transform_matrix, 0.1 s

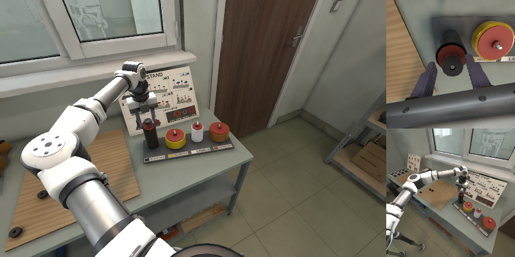R 769 325 183, 1 -1 -100, 59 -81 2, 48. Base. Camera 252 17 658, 72 15 -67, 20 -98 0
matrix: 0.805 0.593 0.011 0.769 0.593 -0.805 -0.011 0.325 0.002 0.015 -1.000 0.183; gripper: 0.048
base: 0.000 0.000 0.000

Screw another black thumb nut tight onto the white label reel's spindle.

matrix: 0.800 0.600 0.011 0.768 0.600 -0.800 -0.011 0.326 0.002 0.015 -1.000 0.204; gripper: 0.052
